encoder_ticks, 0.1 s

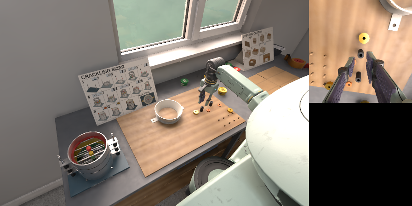R joints 86 98 -84 84 -82 96 -102, 645 -391 91, 0 0 -100, 98 19 0, 27. Torso joints 602. Base. Camera 180 211 736, 64 -35 -69, -48 -88 0
3023,3163,1087,3007,1109,3143,892,27,602,0,0,2048

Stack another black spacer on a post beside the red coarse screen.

3024,3146,1071,3015,1095,3125,896,27,602,0,0,2048
